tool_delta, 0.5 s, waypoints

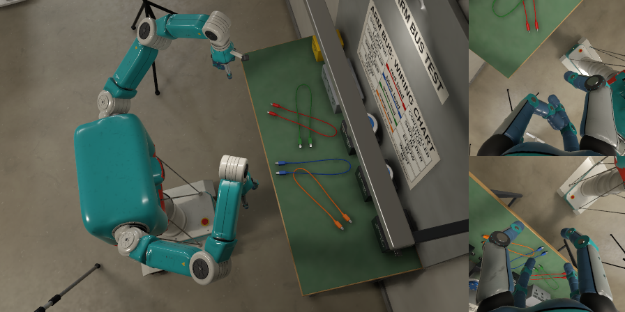R -138 1300 371, 0 100 0, -24 0 97, 93, tips 0 -54 126, 38 0 128, 0 52 126, -38 0 128. L -182 1245 803, 0 100 0, 24 0 -97, 71, tips 0 43 123, -18 0 85, 0 -41 123, -12 0 123. Base. Camera 1577, -12 93 35, 99 12 0

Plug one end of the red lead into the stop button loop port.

R500500500500500500479t500511498i471500492m500490498r525500495 L500500500500500500501t500500500i501500495m500500500r500500500
